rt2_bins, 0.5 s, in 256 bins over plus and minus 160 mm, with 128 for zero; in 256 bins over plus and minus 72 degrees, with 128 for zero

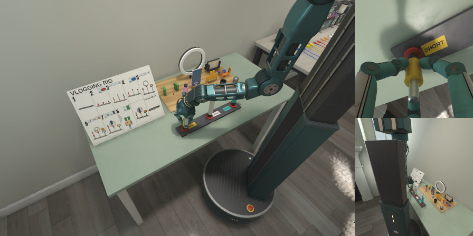R 417 41 68, 0 0 -100, -98 21 0, 20, tips 0 -18 152, 16 9 151, -16 9 152. Base. Camera 303 674 846, 16 -64 -76, -97 -24 0

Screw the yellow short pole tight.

0 128 128 128 128 129 54 247 128 129 127 128 127 127 129 127 126 128 128 128
